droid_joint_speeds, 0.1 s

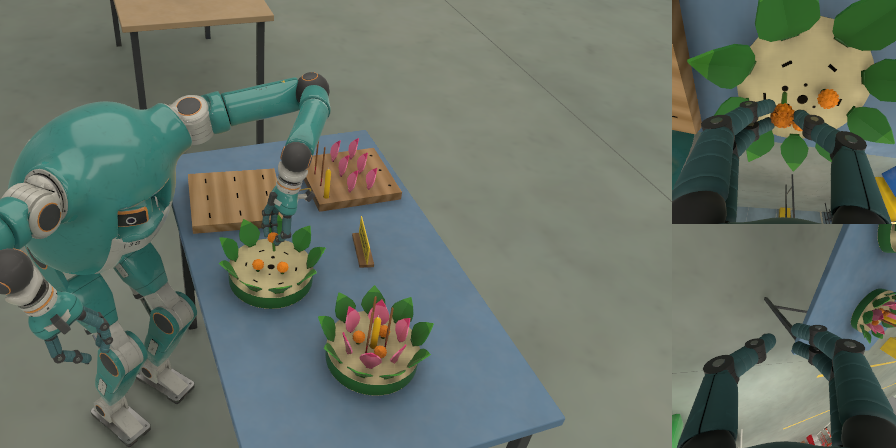R joints 35 97 27 101 111 -97 -46, 462 -403 1011, 27 30 -91, 22 90 37, 17, tips 0 -18 146, 12 16 146, -12 17 146. L joints 114 82 -75 122 -69 79 38, 420 175 873, -10 -20 -98, 90 -45 -1, 19, tips 0 18 145, 12 -17 146, -12 -17 147. Torso joints 351. Base. Camera 1225 -843 2024, -40 65 -65, 81 58 8

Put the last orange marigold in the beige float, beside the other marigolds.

[0.00, 0.00, -0.01, -0.01, 0.00, 0.00, -0.01, 0.86, 0.000, 0.000, 0.000, 0.000, 0.000, 0.000, 0.000, 0.000, 0.000, -0.02, -0.01, -0.01, -0.01, -0.02, -0.01, -0.01, 0.97, 0.000, 0.000, 0.000, 0.000, 0.000, 0.000, 0.000, 0.000, 0.000, 0.000, 0.000, 0.000, 0.00]
